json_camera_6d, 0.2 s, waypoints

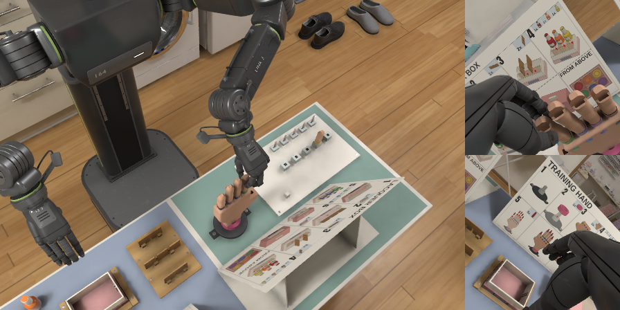R -343 170 865, -4 53 85, 62 68 -39, 81, tips 13 -10 103, 18 89 104, 3 90 105, -11 90 102, -24 88 86. L 32 59 988, -9 55 83, -67 -66 35, 12, tips 12 -24 104, 20 -49 106, 5 -50 105, -9 -36 47, -18 -35 43. Base. Camera 1880, 4 -53 -85
{"right": {"position": [-0.343, 0.170, 0.865], "rotation": [0.781, -0.511, 0.358, 0.623, 0.677, -0.392], "gripper": 0.081, "thumb": [0.013, -0.010, 0.103], "index": [0.018, 0.089, 0.104], "middle": [0.003, 0.090, 0.105], "ring": [-0.011, 0.090, 0.102], "little": [-0.024, 0.088, 0.086]}, "left": {"position": [0.032, 0.059, 0.988], "rotation": [-0.739, 0.522, -0.426, -0.667, -0.655, 0.355], "gripper": 0.012, "thumb": [0.012, -0.024, 0.104], "index": [0.020, -0.049, 0.106], "middle": [0.005, -0.050, 0.105], "ring": [-0.009, -0.036, 0.047], "little": [-0.018, -0.035, 0.043]}, "base": [0.000, 0.000, 0.000]}

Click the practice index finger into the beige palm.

{"right": {"position": [-0.343, 0.169, 0.865], "rotation": [0.781, -0.511, 0.358, 0.623, 0.677, -0.392], "gripper": 0.081, "thumb": [0.013, -0.010, 0.103], "index": [0.018, 0.089, 0.104], "middle": [0.003, 0.090, 0.105], "ring": [-0.011, 0.090, 0.102], "little": [-0.024, 0.088, 0.086]}, "left": {"position": [0.033, 0.056, 0.985], "rotation": [-0.739, 0.521, -0.427, -0.667, -0.654, 0.357], "gripper": 0.000, "thumb": [0.014, -0.042, 0.098], "index": [0.018, -0.040, 0.102], "middle": [0.005, -0.043, 0.102], "ring": [-0.009, -0.036, 0.047], "little": [-0.018, -0.035, 0.043]}, "base": [0.000, 0.000, 0.000]}
